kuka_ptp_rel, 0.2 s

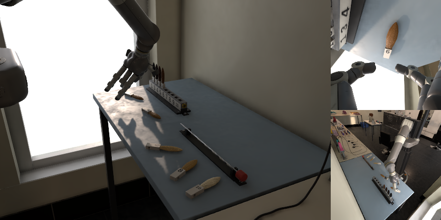R joints -34 65 -11 74 42 57 124, 611 440 64, -12 49 -86, -88 -45 -14, 43, tips 0 -34 158, 30 124 157, 0 32 160, -30 124 157. Torso joints 890. Camera 130 -786 500, 43 81 -40, 88 -48 -2

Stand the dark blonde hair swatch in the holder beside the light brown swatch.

PTP_REL {A1 0.32, A2 4.62, A3 -1.68, A4 -7.31, A5 -4.19, A6 9.25, A7 6.64}
GRIP(42.3)
